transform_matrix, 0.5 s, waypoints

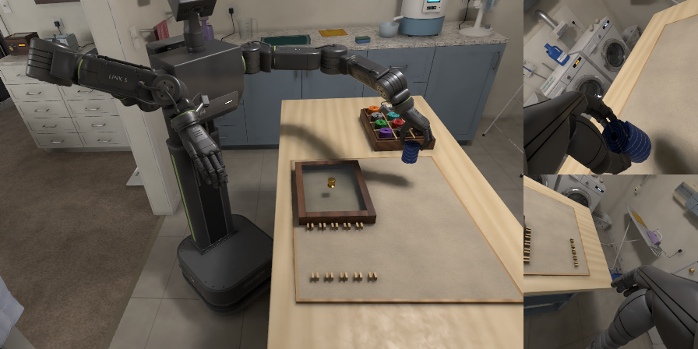R 503 -266 270, 0 0 -100, 100 0 0, 81, tips 13 -10 103, 18 89 104, 3 90 105, -11 90 102, -24 88 86. L 684 353 146, 0 0 -100, -95 -31 0, 44, tips 12 -10 104, 20 -67 105, 5 -66 105, -8 -34 48, -18 -34 43. Base. Camera 1092 -576 723, -64 50 -59, 65 76 -7
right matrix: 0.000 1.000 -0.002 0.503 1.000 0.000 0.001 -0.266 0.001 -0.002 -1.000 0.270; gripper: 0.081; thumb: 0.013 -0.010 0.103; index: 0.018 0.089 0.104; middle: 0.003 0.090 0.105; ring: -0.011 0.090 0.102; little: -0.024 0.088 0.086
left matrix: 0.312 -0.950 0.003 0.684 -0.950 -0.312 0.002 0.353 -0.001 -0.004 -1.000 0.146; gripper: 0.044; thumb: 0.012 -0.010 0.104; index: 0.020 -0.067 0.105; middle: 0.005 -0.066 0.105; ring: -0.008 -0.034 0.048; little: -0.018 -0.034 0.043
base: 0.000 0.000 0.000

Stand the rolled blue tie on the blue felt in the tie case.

right matrix: 0.000 1.000 -0.002 0.503 1.000 0.000 0.000 -0.265 0.000 -0.002 -1.000 0.270
left matrix: 0.351 -0.936 -0.006 0.604 -0.936 -0.351 0.001 0.480 -0.003 0.005 -1.000 0.153; gripper: 0.029; thumb: 0.013 -0.022 0.103; index: 0.020 -0.061 0.105; middle: 0.005 -0.060 0.104; little: -0.018 -0.035 0.043
